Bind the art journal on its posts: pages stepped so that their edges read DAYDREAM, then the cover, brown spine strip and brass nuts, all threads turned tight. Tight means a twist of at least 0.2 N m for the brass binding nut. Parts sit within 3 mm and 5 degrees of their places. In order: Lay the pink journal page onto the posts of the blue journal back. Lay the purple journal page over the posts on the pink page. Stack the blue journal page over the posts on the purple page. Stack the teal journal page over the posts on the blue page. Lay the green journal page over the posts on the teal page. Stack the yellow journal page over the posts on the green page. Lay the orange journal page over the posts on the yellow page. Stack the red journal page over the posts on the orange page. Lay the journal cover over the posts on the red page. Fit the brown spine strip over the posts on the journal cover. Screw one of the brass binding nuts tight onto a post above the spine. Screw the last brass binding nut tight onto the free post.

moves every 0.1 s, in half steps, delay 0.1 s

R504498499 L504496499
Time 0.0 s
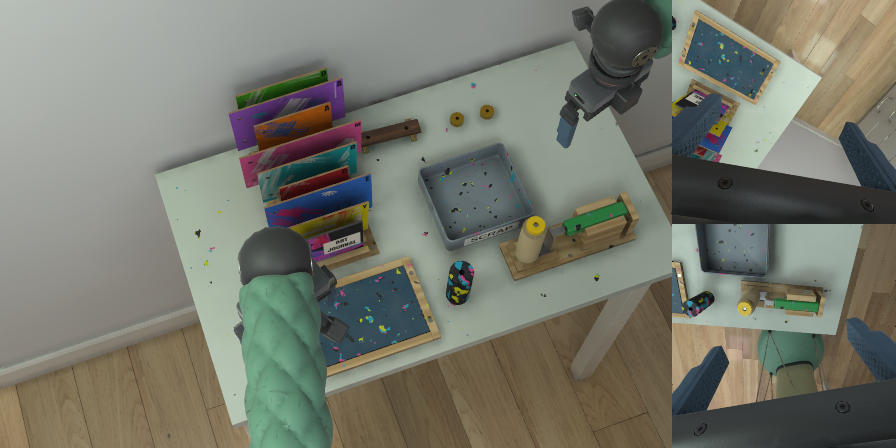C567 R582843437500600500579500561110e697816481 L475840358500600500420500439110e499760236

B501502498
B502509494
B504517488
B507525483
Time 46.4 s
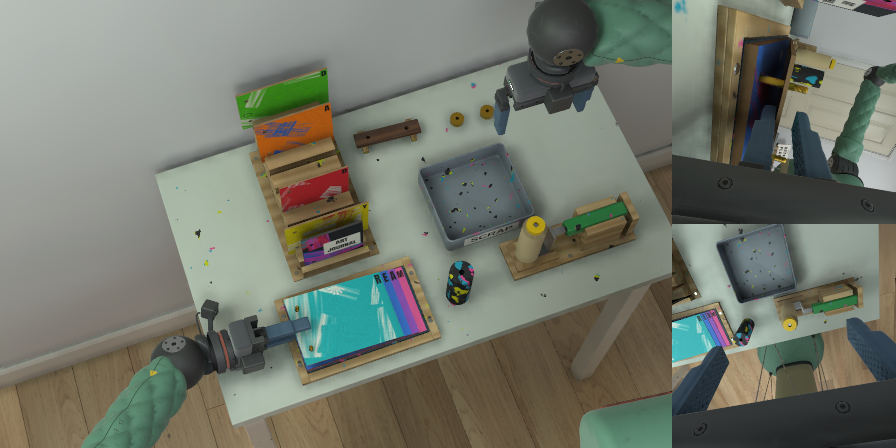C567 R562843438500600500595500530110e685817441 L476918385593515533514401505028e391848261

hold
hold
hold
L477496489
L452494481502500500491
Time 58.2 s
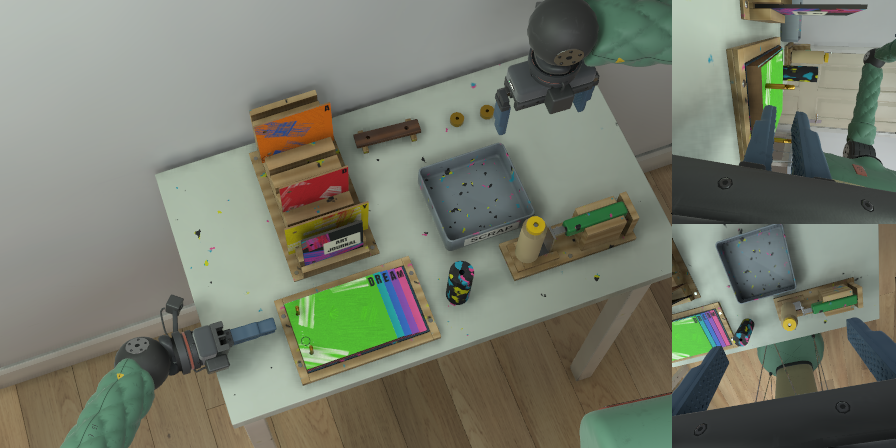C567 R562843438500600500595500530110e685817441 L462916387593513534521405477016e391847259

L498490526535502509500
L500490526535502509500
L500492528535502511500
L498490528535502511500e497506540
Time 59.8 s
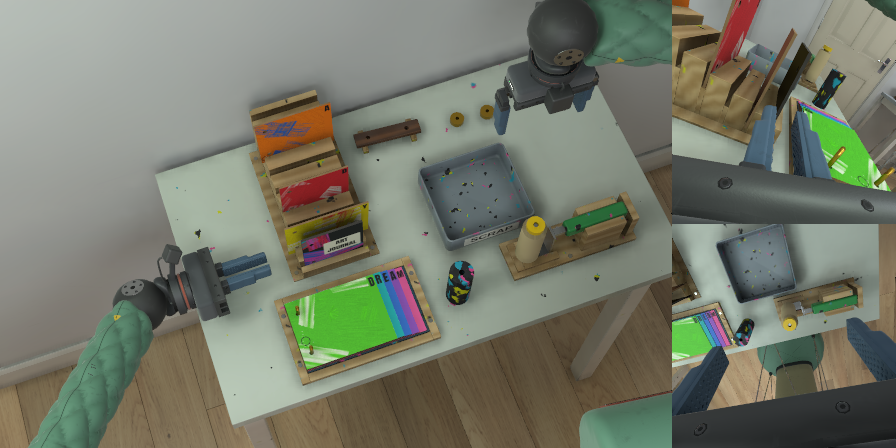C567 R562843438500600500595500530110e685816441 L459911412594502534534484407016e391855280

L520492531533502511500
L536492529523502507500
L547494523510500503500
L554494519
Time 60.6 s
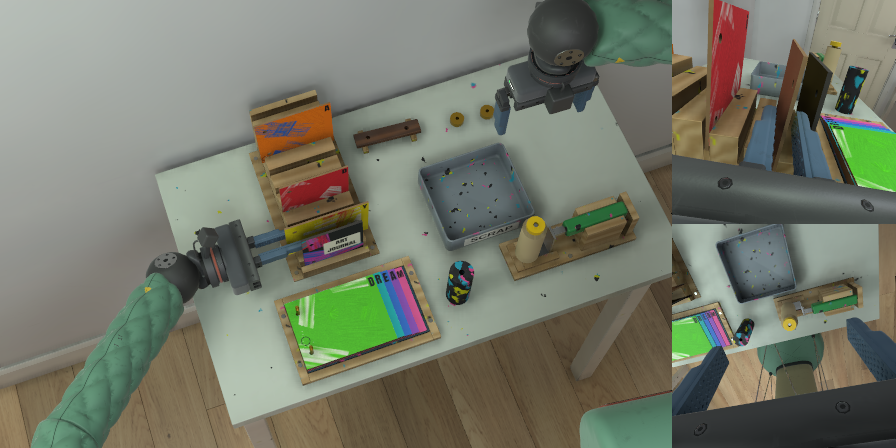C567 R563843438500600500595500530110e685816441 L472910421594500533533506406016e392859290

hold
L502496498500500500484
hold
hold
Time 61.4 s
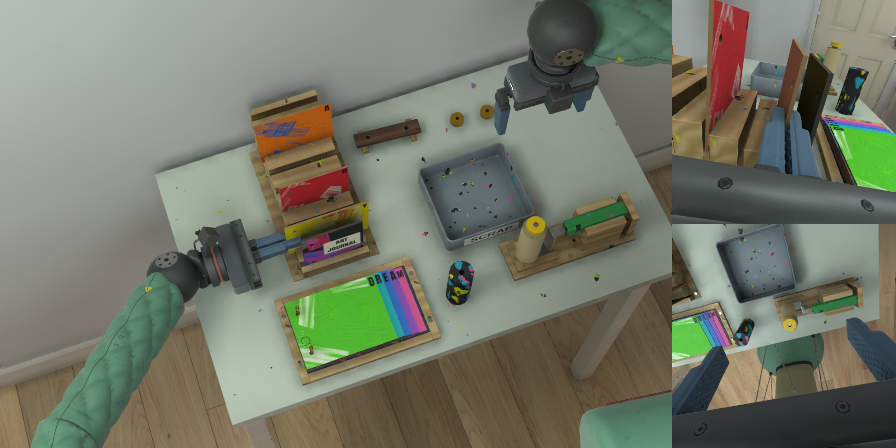C567 R562843438500600500595500530110e685816441 L472907421594500533533506406002e392858289

L502408498
L502396498e495468489
L502390498e495466489
L504396499e497470494
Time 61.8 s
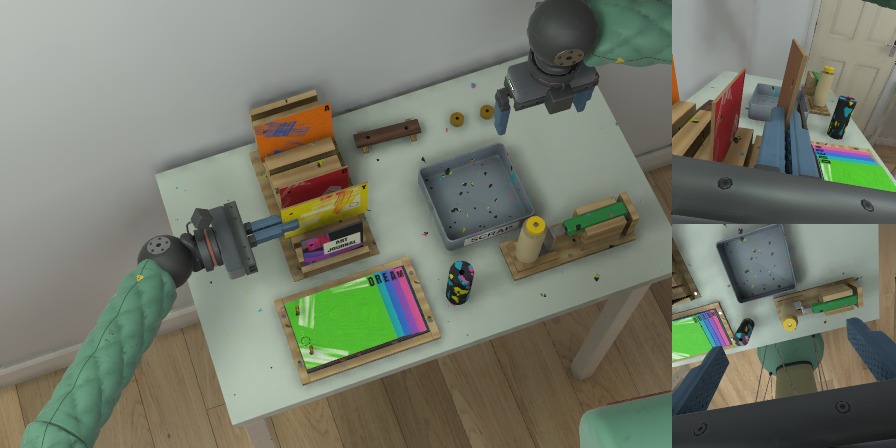C567 R563843438500600500595500530110e685816441 L472886421594501533533506406002e390850285

L502436498
hold
L502496500
hold
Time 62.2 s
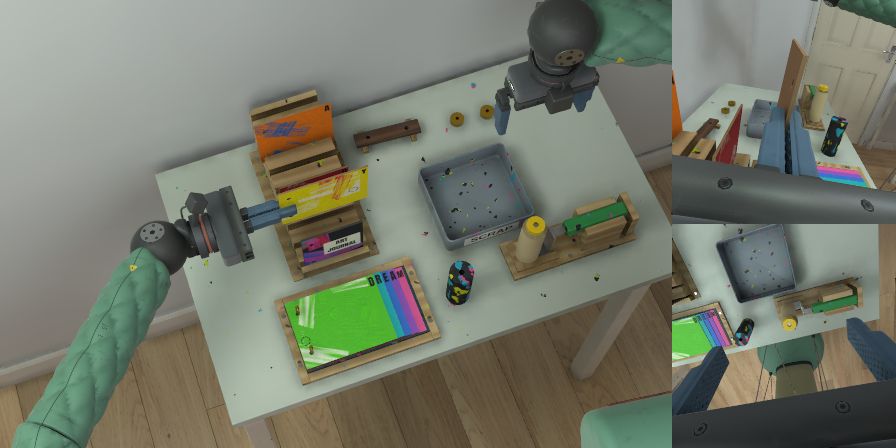C567 R562843438500600500595500530110e685816441 L472878421594500533533506406002e390848283

L505496495498500500500
L506496475486500496500
L508496457473500490500
L508500453467500489500
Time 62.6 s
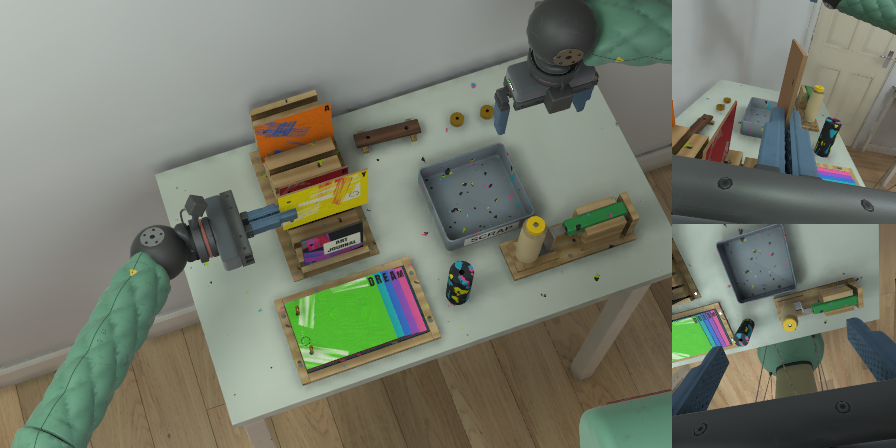C567 R562843438500600500595500530110e685816441 L473878417594500533533494406002e390847279

L506506458467500489500
L505512466467498489500
L506516473465498489500
L506518475465498491500
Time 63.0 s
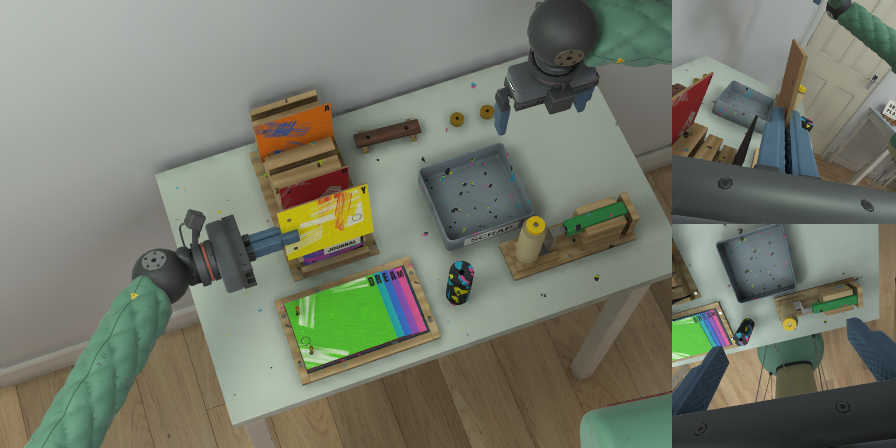C567 R562843438500600500595500530110e685816441 L474881409594501534532468411002e390846272

L504520474465498491500
L506522475465498491500
L505522476467500491500
L505522476467500491500
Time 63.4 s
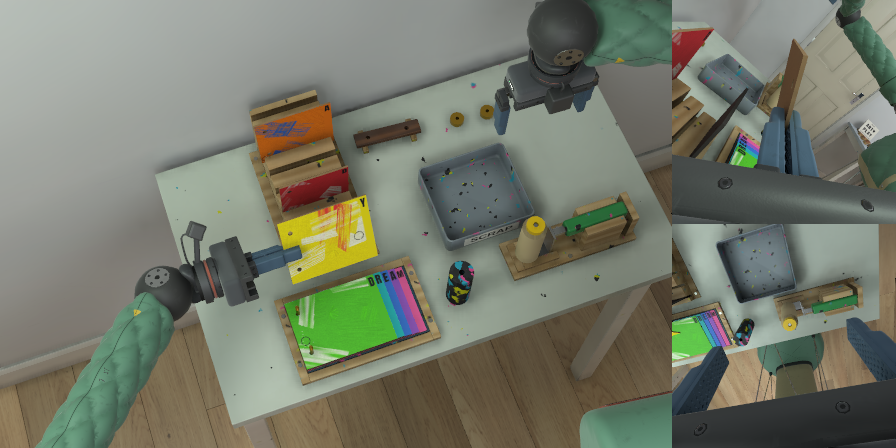C567 R562843438500600500595500530110e685816441 L474886404594504534531444423002e390846268

L505520476467498491500
L505520476465498491500e500498500
L505520476467498491500e500496502
L506522475465498491500
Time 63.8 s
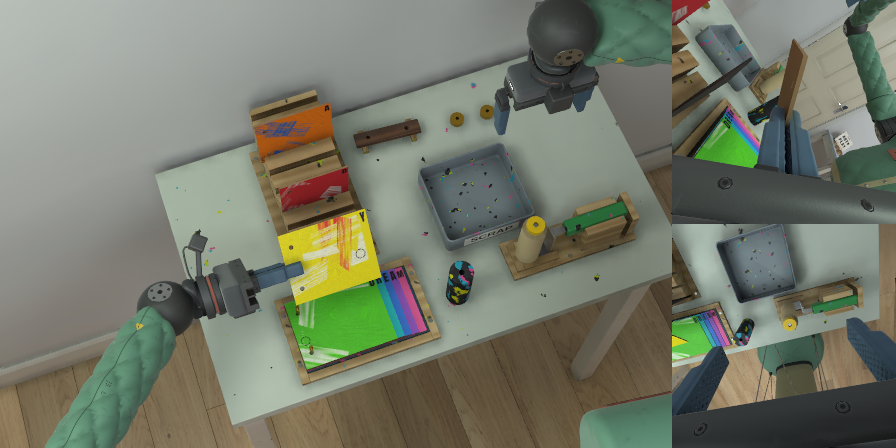C567 R562843438500600500595500530110e685817441 L475892399594507534527424441002e391845265

L505522476467498491500
L503522476465498489500
L503520476467498491500
L506522475465498493500
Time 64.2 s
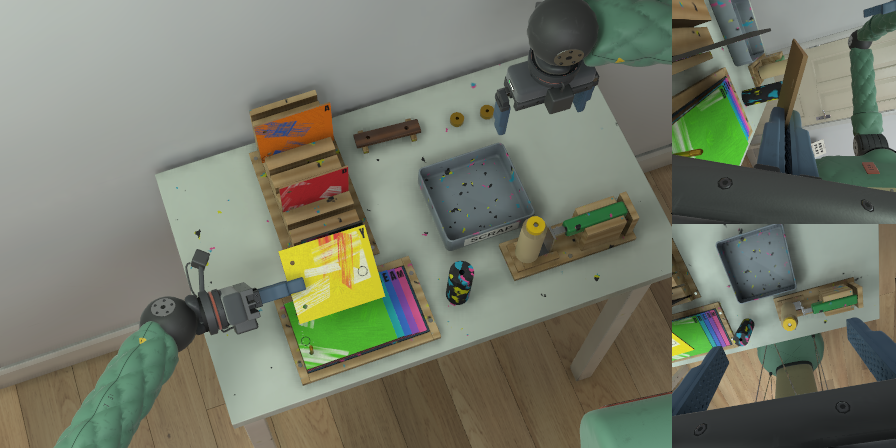C567 R562843438500600500595500530110e685817441 L475897394594509534522410463002e391845262

L506524475465498493500
L506528475466496497500
L506530475466496501500
L505532476467496504500
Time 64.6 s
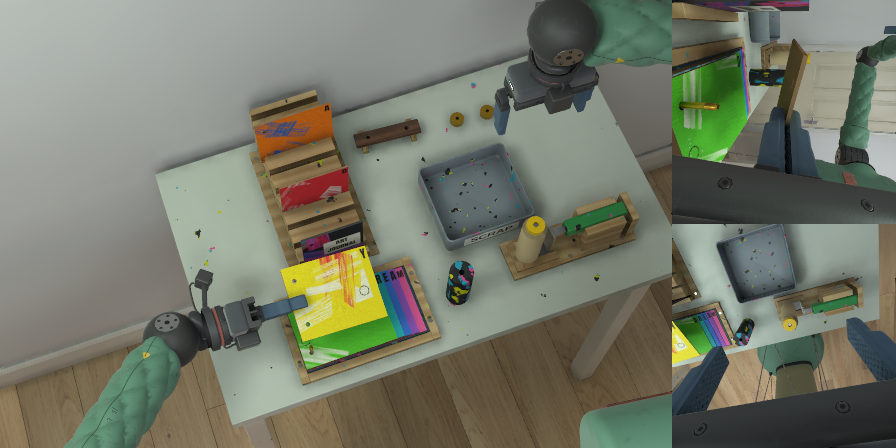C567 R562843438500600500595500530110e685817441 L476904389593516533520403489002e391845259

L503536476469496508500
L503540480475496509500
L504538486485498506500
L505522495494500503500
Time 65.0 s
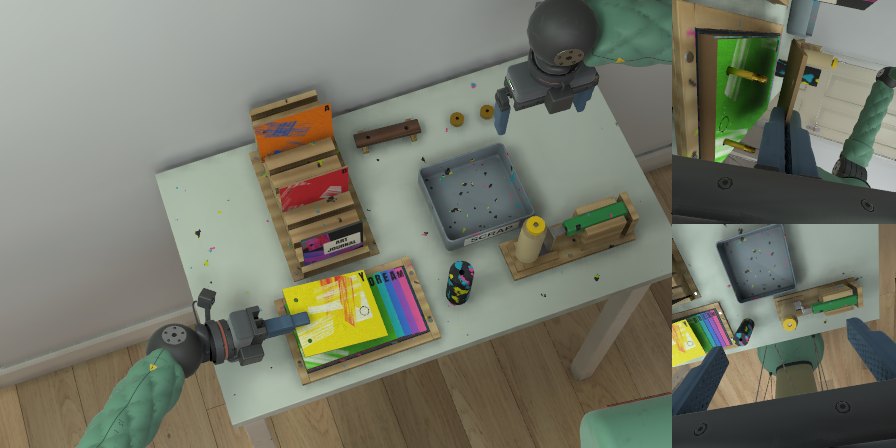C567 R563843438500600500595500530110e685817441 L476912385591526532525403507002e392845257

L502506498
L502498498
hold
hold
hold
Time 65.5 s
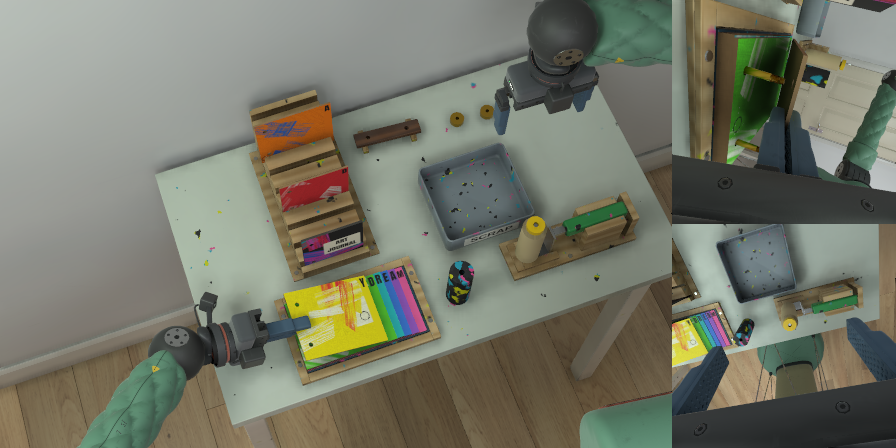C567 R562843438500600500595500530110e685817441 L476914385591527531525404508002e392845258

L502502498501498496500
L502506500501498492500
L502508500503500490500
L502508500505500491500
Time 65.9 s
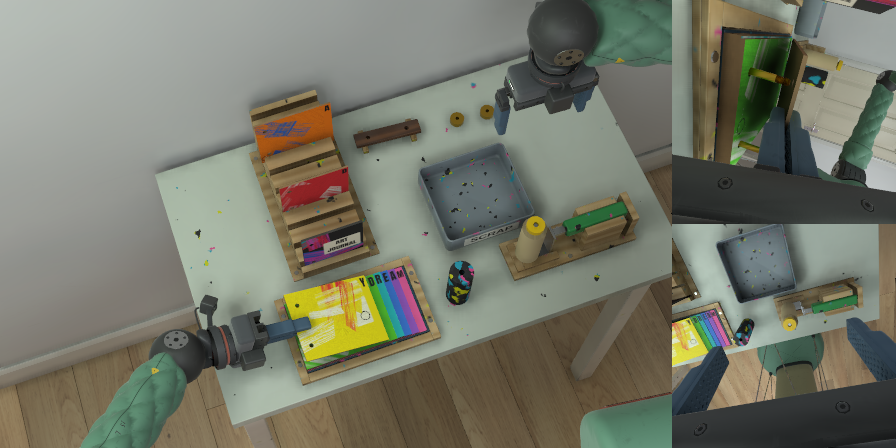C567 R562843438500600500595500530110e685817441 L476915385592522532520402507002e391846259

L502512498504500488500e496506530
L503514496504500488514
L504506499503500492500
hold
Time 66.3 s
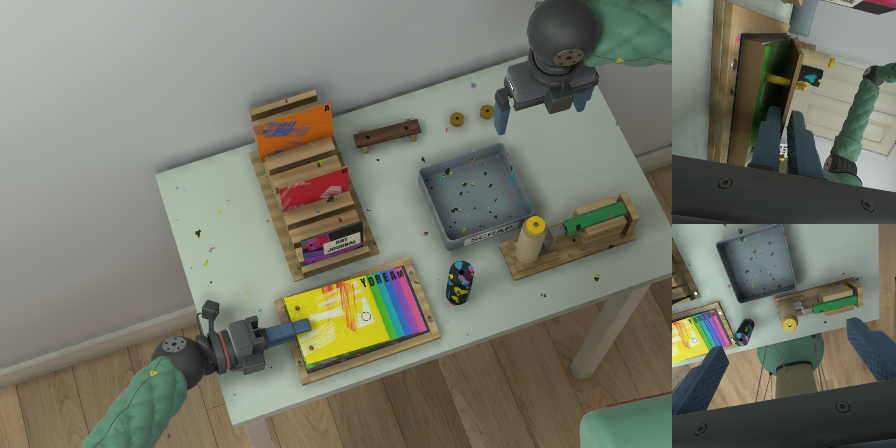C567 R562843438500600500595500530110e685817441 L476918385593514533513401505016e391847262

hold
hold
hold
L477496491
L454496484502500500500
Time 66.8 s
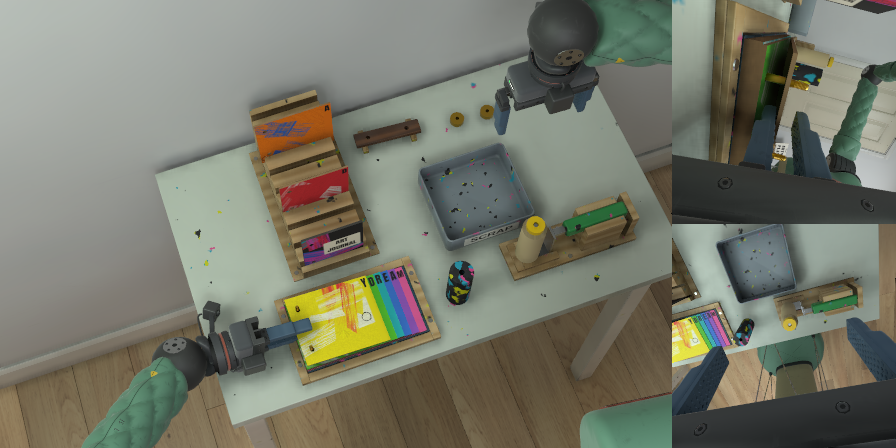C567 R563843438500600500595500530110e685817441 L474918384594514533513401505016e391847261

L443492486506500501500
L447488501512500504500
L462486527521502507500
L479482548529502508500
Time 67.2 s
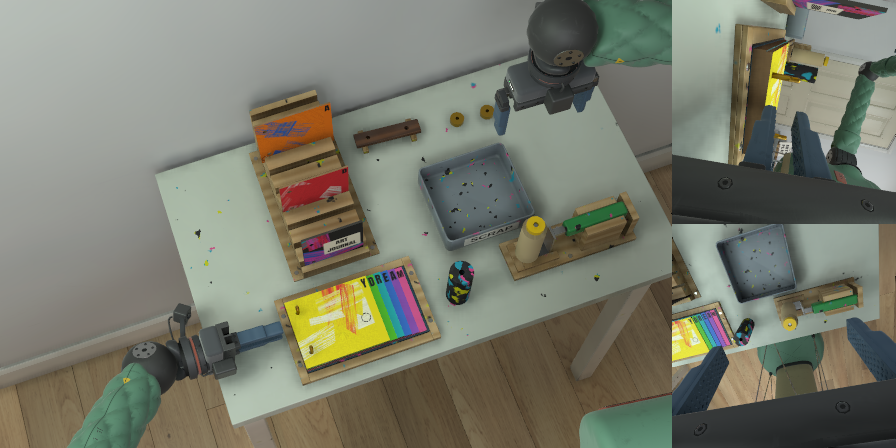C567 R563842438500600500595500530110e685817441 L463916385593513533515401495016e391847258

L488480559533502509500
L488480559535502511500
L490480559535502511500
L488478559535502511500e496506560
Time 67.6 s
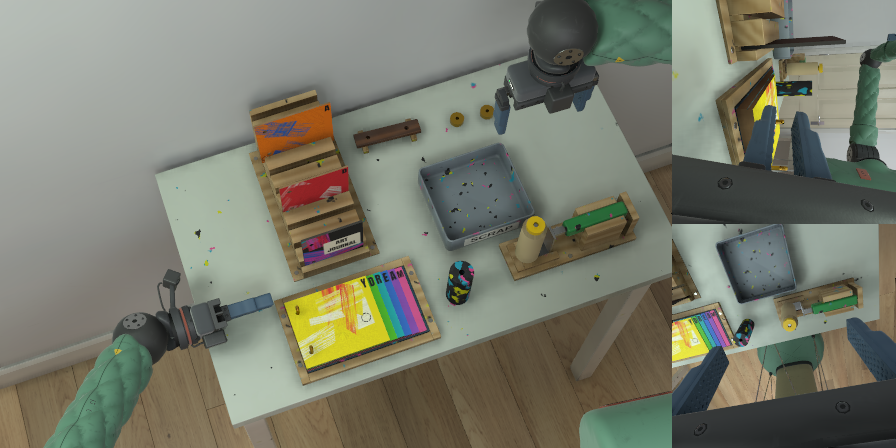C567 R562843438500600500595500530110e685817441 L460913398593511535522407470016e391848268

L488478559535502511500e497508564
L488478559535502509500e498506560
L488480559535502509500e500512561
L488478557535502511500
